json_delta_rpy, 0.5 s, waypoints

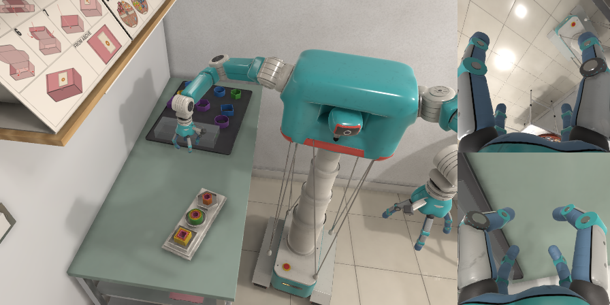R 141 -596 966, 1 1 -100, 60 -80 0, 66, tips 0 -40 123, 40 0 123, 0 40 123, -39 0 123. L 473 213 1224, 0 0 -100, 0 -100 0, 126, tips 0 73 123, 73 0 123, 0 -73 123, -73 0 123. Base. Camera 1078 -105 1929, -68 -22 -69, -31 95 1

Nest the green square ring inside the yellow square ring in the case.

{"right": {"position": {"x": -172.8, "y": -89.7, "z": -0.3}, "rotation": {"roll": -0.6, "pitch": 0.5, "yaw": -9.6}, "grip": 0.53, "thumb": {"thumb_x": 0.0, "thumb_y": -0.4, "thumb_z": 0.0}, "index": {"index_x": 0.0, "index_y": 0.0, "index_z": 0.1}, "middle": {"middle_x": 0.0, "middle_y": 0.3, "middle_z": 0.0}, "ring": {"ring_x": -0.3, "ring_y": 0.0, "ring_z": 0.0}}, "left": {"position": {"x": 0.1, "y": 0.0, "z": 0.0}}, "base": {"forward": -0.1, "left": 0.0, "turn_left": 0.0}}
